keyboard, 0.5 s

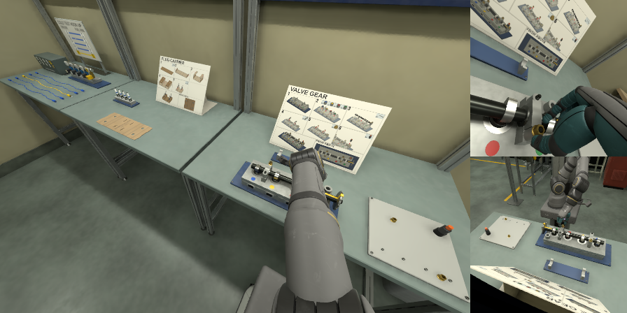R 256 487 334, 0 100 -1, 88 1 47, 12, tips 12 22 104, 13 56 105, 5 37 62. Base. Camera 596, 0 71 71, 100 0 0

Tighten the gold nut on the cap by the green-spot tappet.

> f2 q20 x10 thumb 0 8 0 index 0 -6 0
